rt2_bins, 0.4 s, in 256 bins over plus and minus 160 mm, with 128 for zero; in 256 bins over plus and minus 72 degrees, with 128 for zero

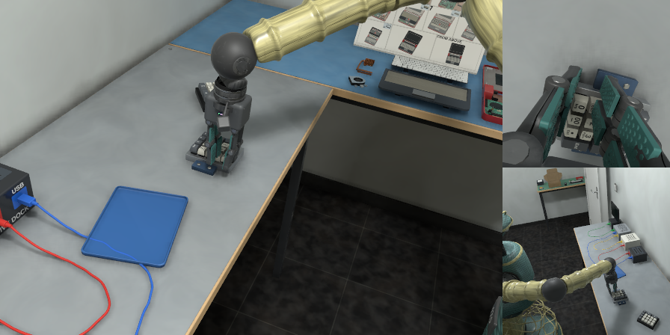R 765 -166 47, 4 -1 -100, 99 12 4, 26. Camera 339 600 670, 34 -73 -60, -87 -48 10

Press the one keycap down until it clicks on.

0 131 128 161 128 128 128 198
